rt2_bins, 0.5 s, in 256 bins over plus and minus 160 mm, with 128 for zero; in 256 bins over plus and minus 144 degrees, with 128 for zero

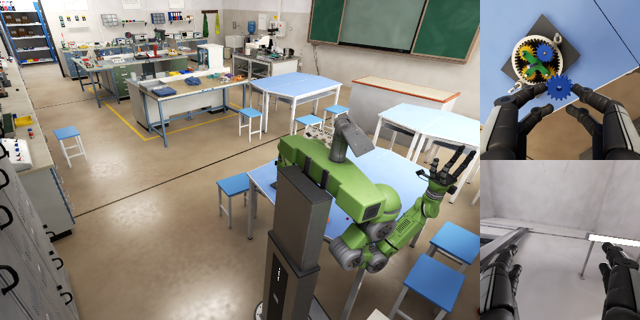R 325 -238 763, -9 -8 99, -99 -8 -9, 126, tips 18 -74 147, 18 74 147, -18 74 147, -18 -74 147. L 208 658 135, 0 0 -100, -51 -86 0, 37, tips 18 25 147, 18 -28 147, -18 -17 144, -18 18 144. Base. Camera -676 -690 1233, 33 79 -51, 92 -39 0

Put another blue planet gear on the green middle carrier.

0 128 128 128 128 128 128 0 128 128 128 128 128 128 128 128 128 128 128 128 141 141 97 128 128 148 209 128 128 128 128 128 128 128 128 128 128 128 128 128 128 128
